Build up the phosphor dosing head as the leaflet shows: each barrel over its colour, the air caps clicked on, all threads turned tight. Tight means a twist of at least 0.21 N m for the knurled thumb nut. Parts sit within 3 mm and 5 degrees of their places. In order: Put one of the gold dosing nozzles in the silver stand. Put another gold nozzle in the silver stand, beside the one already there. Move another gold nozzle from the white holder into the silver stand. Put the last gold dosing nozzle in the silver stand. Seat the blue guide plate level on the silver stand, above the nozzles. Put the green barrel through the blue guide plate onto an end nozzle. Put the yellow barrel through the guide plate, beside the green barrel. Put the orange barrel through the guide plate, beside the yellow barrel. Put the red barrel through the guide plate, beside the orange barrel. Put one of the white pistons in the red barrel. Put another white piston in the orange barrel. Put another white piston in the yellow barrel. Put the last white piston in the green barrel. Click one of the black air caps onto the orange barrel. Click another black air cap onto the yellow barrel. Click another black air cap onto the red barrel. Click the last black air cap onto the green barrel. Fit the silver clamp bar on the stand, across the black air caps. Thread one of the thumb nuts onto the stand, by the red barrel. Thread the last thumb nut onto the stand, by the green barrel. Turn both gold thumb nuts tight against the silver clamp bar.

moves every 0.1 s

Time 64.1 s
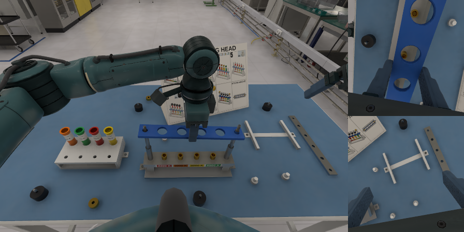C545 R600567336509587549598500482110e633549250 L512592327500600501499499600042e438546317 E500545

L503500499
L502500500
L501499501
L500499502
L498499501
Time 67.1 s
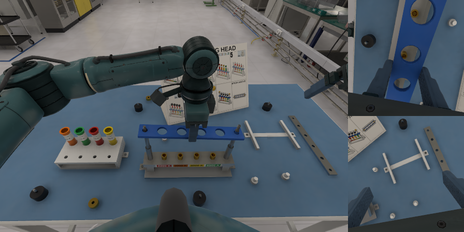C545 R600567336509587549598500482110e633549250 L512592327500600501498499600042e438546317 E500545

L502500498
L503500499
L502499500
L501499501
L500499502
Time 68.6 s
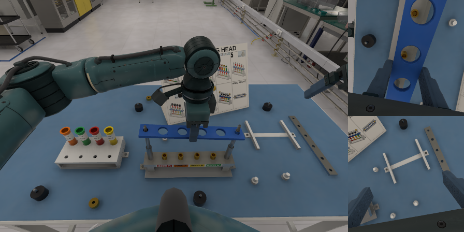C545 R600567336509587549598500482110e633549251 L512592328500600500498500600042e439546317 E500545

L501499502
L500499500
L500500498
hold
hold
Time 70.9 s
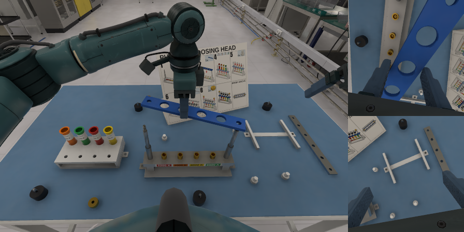C545 R600567336509587549598500482110e632549251 L506581340502600498503502600048e435540317 E500545

L490500509502495502490
L491500507502495503490
hold
hold
hold
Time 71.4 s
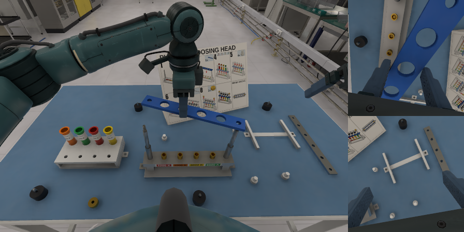C545 R600567336509587549598500482110e632549251 L506581340502600498503502600048e435540317 E500545

L494501501502494502500
L499501493
L506502482502493502500
L513503473501494501500
L514506475500496500500
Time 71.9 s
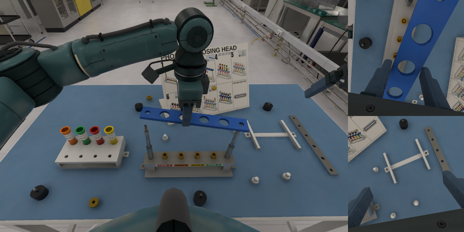C545 R601566336509587549598499482110e633549251 L508582332498600500497500600044e437541317 E500545

L516508483500496498490
L513510492500497498490
L504513497500498499463e500503500
L499512500e498502500
Re500498499 L499506500500500499500e498502501
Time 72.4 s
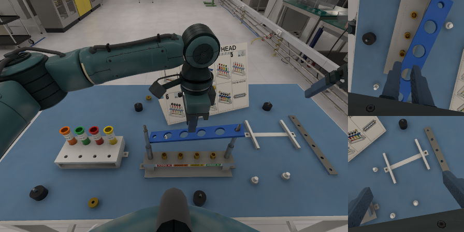C545 R600566336509587549598500482110e633549251 L511587329500600500493500600012e438542317 E500545

Le499502500
hold
hold
hold
hold
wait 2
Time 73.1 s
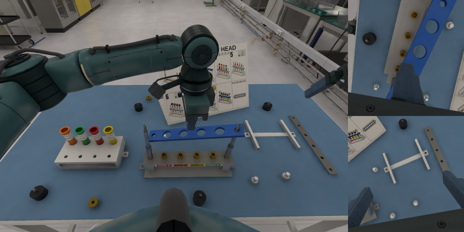C545 R600566336509587549598500482110e633549251 L511587328500600500494500600000e437543317 E500545

hold
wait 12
L494501502500499500540
L487501505500497500540
L477501509500495500540
L468501513500493500539
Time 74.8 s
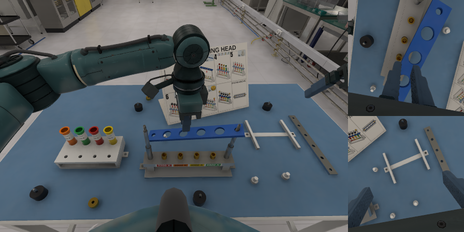C545 R600567336509587549598500482110e633549251 L506588330500600500490500599021e432543317 E500545

L459502516500492500500
L454502518500491500500
L451502519500490500500
L451502520500490500500
L451502519500490500500e466497486
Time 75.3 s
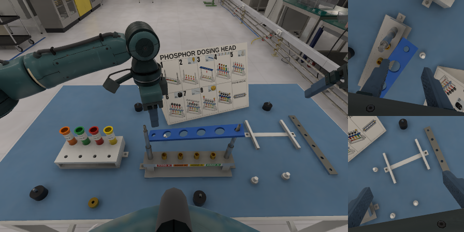C545 R600566336509587549598500482110e633549251 L482589340501600500473500596051e413545312 E500545

L451502519500490501500
L451501519500490501500
L453501519500490500500
L457502518500491500500
L463502515500492500500
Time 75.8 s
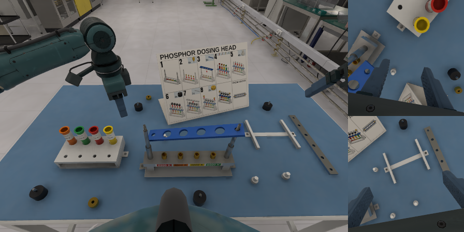C545 R600566336509587549598500482110e633549251 L457589350500600500456500590051e398545304 E500545

L473501511500494501500
L482500507500496501500
L492500503
hold
hold
hold
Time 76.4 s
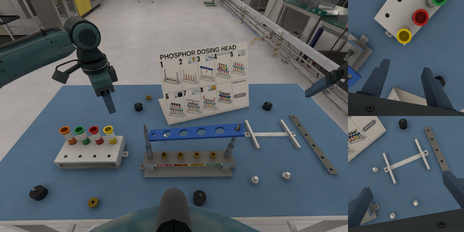C545 R600566336509587549598500482110e633549251 L449590353500600500451500587051e395545302 E500545

R500495500e500493499 L500495500e499493500
R500487500e500485499 L500487500e499485500
R500479500e500480500 L500479500e500479500
R500475500e499479502 L500475500e500477500
R500474500e499478502 L500474500e500476500
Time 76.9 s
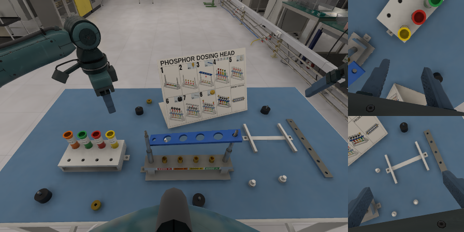C545 R600566336509587549598500482110e632550252 L449589354500600500451500587051e395544302 E500545

R500476500e500477500 L500476500e500476500
R500482500e501475497 L500482500e499478499
R500490500e501483497 L500491500e499487499
R500497500
hold
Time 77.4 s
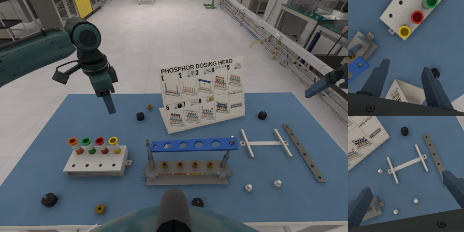C545 R600566336509587549598500482110e633549251 L449590353500600500451500587051e395544302 E500545

hold
hold
L500499500
B499501495
B497502485
B495505471
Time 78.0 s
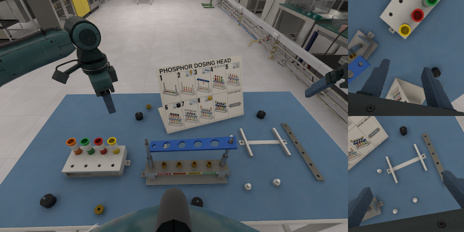C545 R600566336509587549598500482110e633549251 L449590353500600500451500587051e395544301 E500545

B492507457
B490509446
B488510437
B487512429
B486513425
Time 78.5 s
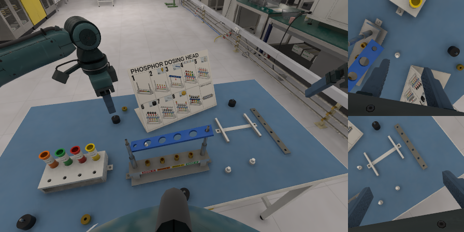C545 R600566336509587549598500482110e633549251 L449590353500600500451500587051e395544302 E500545

B486513423
B486513425
B487512428
B489511435
B490509444
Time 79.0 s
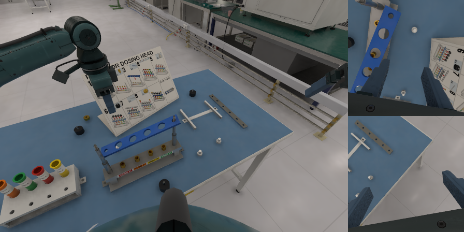C545 R600566336509587549598500482110e633549251 L449590354500600500451500587051e395544302 E500545

B492507456
B494505468
B497503482
hold
hold
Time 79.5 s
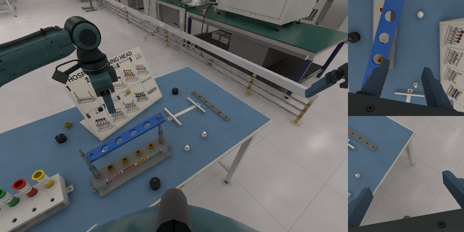C545 R600566336509587549598500482110e633549251 L449590354499600500451500587051e395544302 E500545

hold
hold
hold
E507500
E526500
E548500
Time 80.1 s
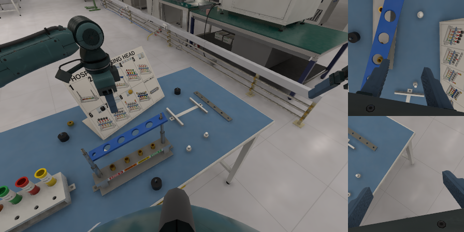C545 R603566333511587549598500479110e633549247 L452590355500600500454500589051e397544305 E502545

E558500
E546500
hold
hold
hold
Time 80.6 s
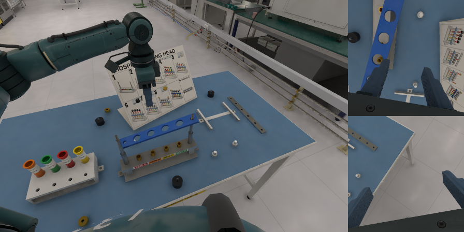C545 R621566309520587545591500459110e633549219 L478590362500600500473500596051e414544324 E514545

hold
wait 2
L500506500
L500514500
L500526500
L501536500
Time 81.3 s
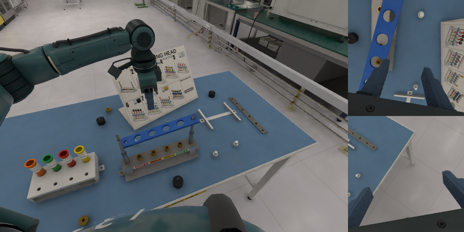C545 R622566308521587545591500459110e633549218 L479595362500600500473500596051e414547325 E514545

L501545501
L501550501
L501553501
L501553500e505520498
L501553500e506518498
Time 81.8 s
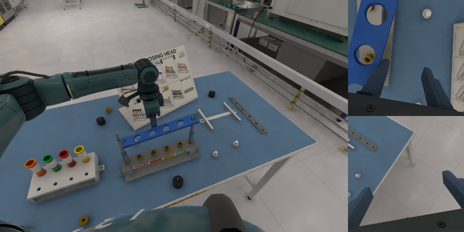C545 R622566308521587545591500459110e633549218 L480619362499600499473500596051e416558324 E514545

L501552501
L499550500
L497555499
L500504504499500500500
R501503508 L499503504
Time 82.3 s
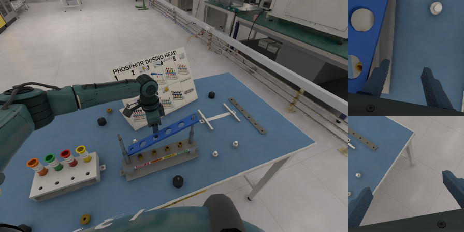C544 R622566308521586546591500459110e633549219 L481633363505600494475507597051e418564324 E514544

L504491509505499501500
hold
L500496500
L499500501501500501511
L500496501
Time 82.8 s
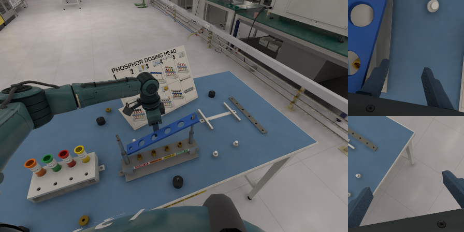C545 R622566308521587545591500459110e633549218 L481631364504600498474503597056e418562323 E514545

L500490500
L500482501
L499477502e497486502
L500471501
L500468499
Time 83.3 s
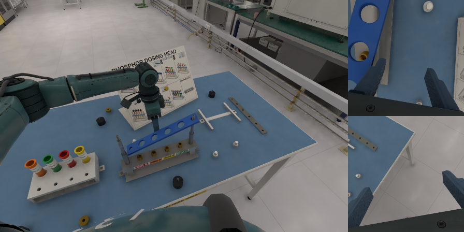C545 R622566308521587545591500459110e633549218 L481622364504600498474502597062e417558324 E514545

L501470494500500499500
L504474489501501497500
L508484480502502495500
L511493472504502492500
L512501470504503491500
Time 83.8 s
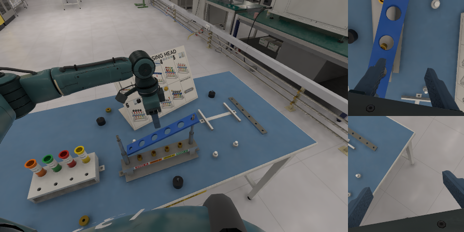C545 R622566308521587545591500459110e633549218 L484610356511599502477501597062e411555322 E514545

L510505472504503492500
L508506481502502495500
L504506489501501497500
L502503496
hold
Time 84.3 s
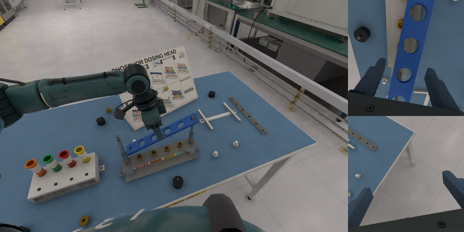C545 R622566308521587545591500459110e633549218 L487613347520598506479498598062e406557319 E514545

hold
L501504501
L501508501
L502514502
L503516503499499500500
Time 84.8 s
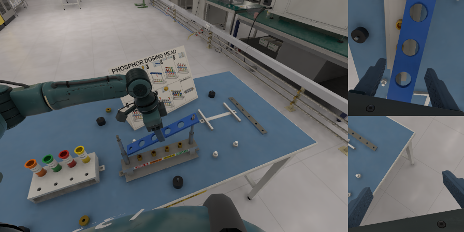C545 R622566308521587545591500459110e633549218 L488616348520598506479499598062e407559319 E514545

L503517502
L503516501
L503513501
L502509501
hold
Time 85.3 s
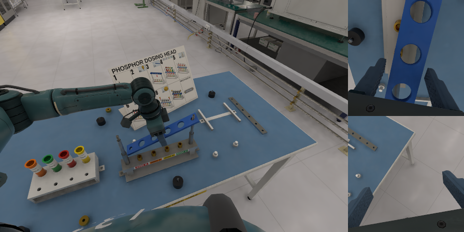C545 R622566308521587545591500459110e633549218 L490624349519598505479500598062e409562319 E514545

hold
L500500500500500499460
L500500500500500499460
L500500500500500500460
L500500500500500500460
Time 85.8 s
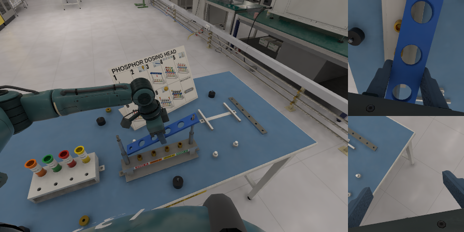C545 R622566308521587545591500459110e633549218 L490624349520598505479500598042e409562319 E514545

L500500500501500500460
L500500500500500500490
L500500500500500500490
L500500500500500500490e500496501
hold
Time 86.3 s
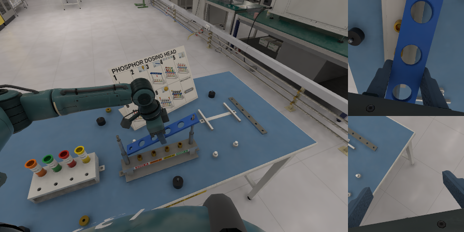C545 R622567308521587545591500459110e633549218 L490624349520598505479499598042e409562319 E514545

hold
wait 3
L500499500500500501500
L499497500500500502500
L498495500499500504500
L497493499499500506500
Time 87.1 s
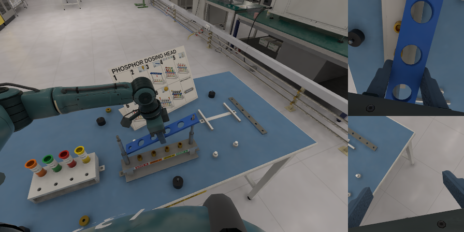C545 R622567308521587545591500459110e633549218 L489623348517598504479499598042e410561320 E514545

L497491499499500507500
L497489499498500508500
L496487499497500509500
L496485499498500510500
L497485499498500511500
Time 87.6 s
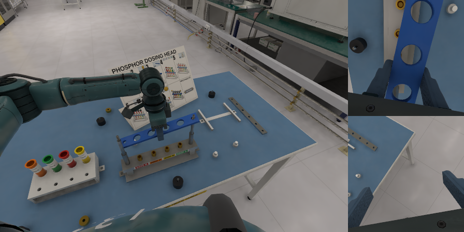C545 R622567308521587545591500459110e633549218 L487617348501600501479499598042e415557323 E514545

L497485499498500511500
L498486499497500510500
L498488499498500509500
L499490500498500508500
L499491500498500507500
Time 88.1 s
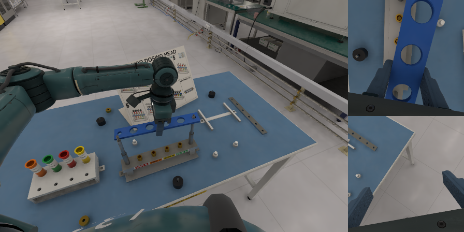C545 R622567308521587545591500459110e633549218 L486610348484599497479499598042e423553327 E514545

L499493500499500505500
L500496500500500503500
L500498500
hold
hold
L500499500
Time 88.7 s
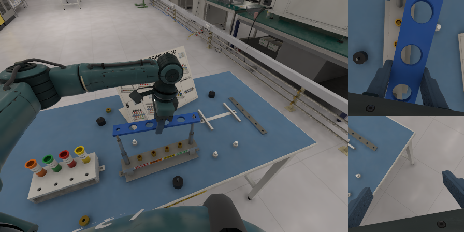C545 R622567308521587545591500459110e633549218 L486609348478598496479499598042e425552328 E514545

L499497499
L499495499
L499492499
L499490500
L499488499
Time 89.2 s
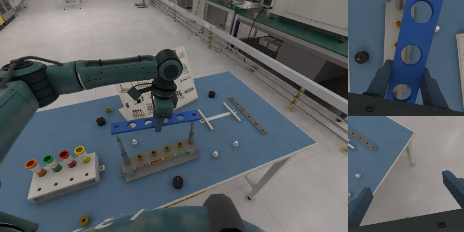C545 R622567308521587545591500459110e633549218 L485605347479598496479499598042e425551328 E514545

L500489498500498500500
L501491496500496500500
L503495492499493500500e500491501
L504498489499491500500e500489501
L503499490499492500500e501492501
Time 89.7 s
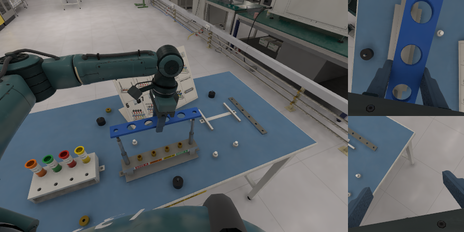C545 R622567308521587545591500459110e633549218 L486602344479598493468500595042e425548328 E514545

L502499493499494500500
hold
L500500499500499500500
L500500499
hold
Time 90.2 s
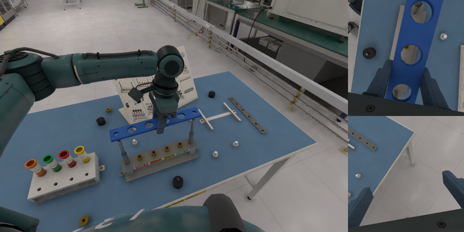C545 R622566308521587545591500459110e633549218 L486602342479598492465500594042e425547328 E514545

hold
L500500501
L500502501
L500505501
L500507500
L500507500
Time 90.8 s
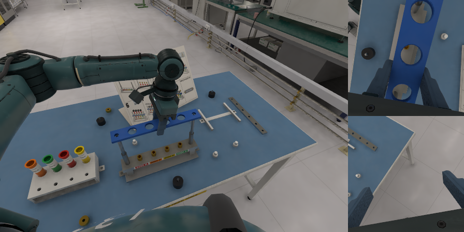C545 R622566308521587545591500459110e633549218 L486605343479597492465500593042e425548328 E514545

L500507500
L500506500
L500504500
L500502500
hold
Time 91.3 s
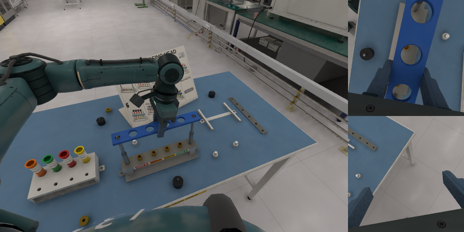C545 R622566308521587545591500459110e633549218 L486607343479598492465500594042e425549328 E514545

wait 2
L500500500
L500502500
L500504500
L500505500
L500505500
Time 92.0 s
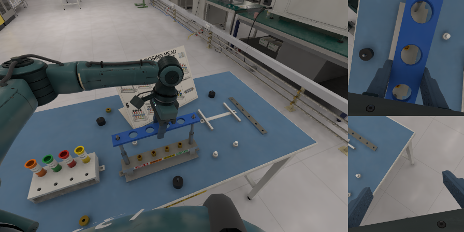C545 R622566308521587545591500459110e633549218 L486609343479598492465500594042e425550328 E514545

L500505500
L500504500
L500503500
hold
hold
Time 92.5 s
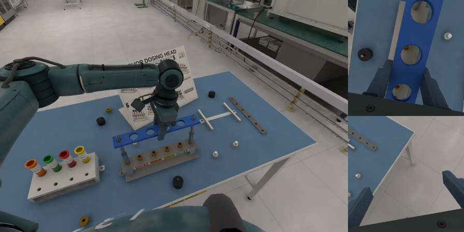C545 R622566308521587545591500459110e633549218 L486611343479598492465500594042e425551328 E514545

hold
L500502500
L500506500
L500512500
L500516500
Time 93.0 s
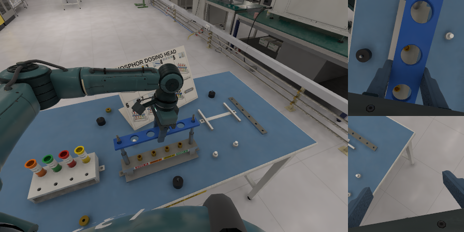C545 R622566308521587545591500459110e633549218 L486615343479597492465500594042e425552328 E514545

L500517500
L500517500
L500517500
L500517500
L500515500
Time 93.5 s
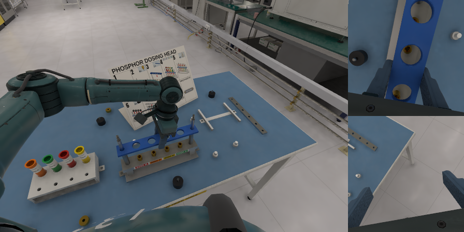C545 R622566308521587545591500459110e633549218 L486624343479597492465500594042e426557327 E514545

L500511500
L500507500
L500505500
hold
hold
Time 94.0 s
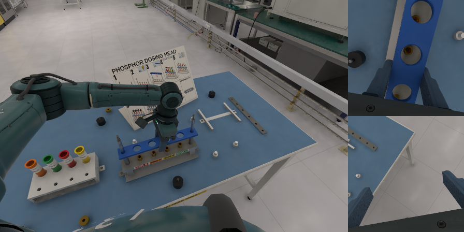C545 R622566308521587545591500459110e633549218 L486627343479597492465500594042e426559327 E514545

hold
L500500500500500500515
Le500496501
hold
hold
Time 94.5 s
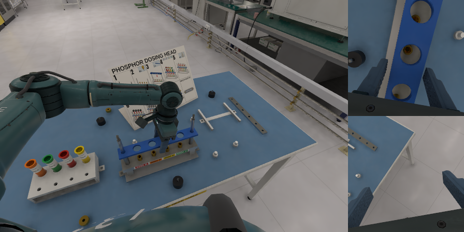C545 R622566308521587545591500459110e633549218 L486627343479598492465500594057e427558327 E514545

L500498500
L500494500
L500487500
L499480500
L496478501500504501500
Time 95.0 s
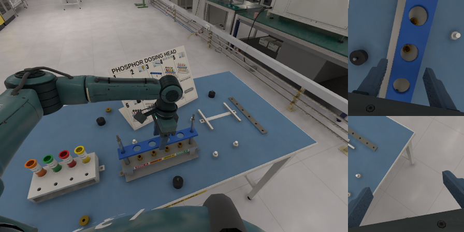C545 R622566308521587545591500459110e633549218 L486621343479597492465500594057e426556327 E514545

L491480503500510503500
L484485506500518505483
L477492509500525507500
L472498512500530509500
L470501514500533509500
